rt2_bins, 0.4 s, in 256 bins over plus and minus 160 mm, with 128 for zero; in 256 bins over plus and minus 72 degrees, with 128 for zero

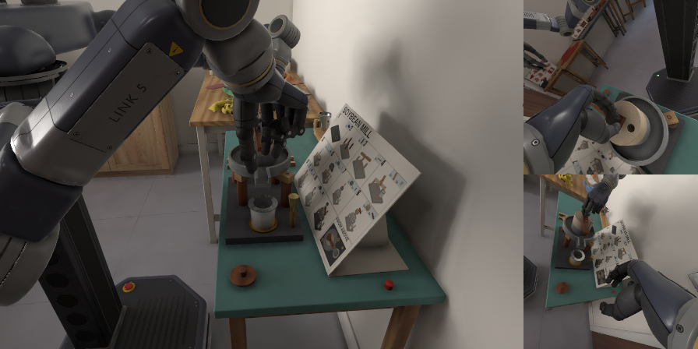R 441 -327 1100, 0 0 -100, 55 83 0, 38, tips 15 20 125, 24 73 126, 6 73 125, -10 40 66, -21 39 59. L 463 77 998, 0 0 -100, 53 85 0, 23, tips 16 -29 124, 23 -67 125, 5 -66 125, -10 -42 57, -22 -41 51. Base. Camera 414 -720 1301, 6 86 -51, 100 -7 -1

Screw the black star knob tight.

0 128 127 128 128 128 128 153 128 128 128 128 128 128 128 128 128 128 128 128 128 128 128 129 127 129 127 128 92 234 127 128 128 128 128 128 128 128 128 128 128 128 128 128 128 128 128 128
